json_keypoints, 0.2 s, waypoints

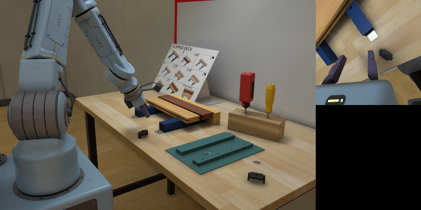R 459 189 77, 50 -6 -87, -43 -89 -18, 56. Base. Camera -52 -665 431, 52 80 -31, 84 -55 0
{"arm": {"points": [399.5, 196.9, 181.1, 475.4, 222.7, 84.1, 443.0, 155.6, 70.5]}, "base": [0.0, 0.0, 0.000]}

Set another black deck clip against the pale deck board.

{"arm": {"points": [392.2, 201.6, 177.9, 466.5, 213.9, 77.1, 422.9, 153.0, 65.9]}, "base": [0.0, 0.1, 0.000]}
